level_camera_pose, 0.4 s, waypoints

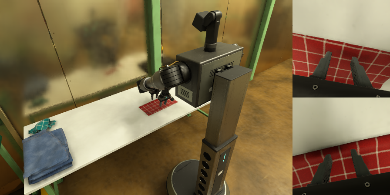R 16 920 1431, -9 98 15, 84 0 54, 41. L 88 920 1312, -14 96 22, -85 -1 -52, 42. Base. Camera 964, -4 54 84, 100 7 0
R504730608491598515584500554041 L522730578486596522415499448042 B500500500

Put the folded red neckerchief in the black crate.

R504737608491598515585500553041 L522737578486597522415500447042
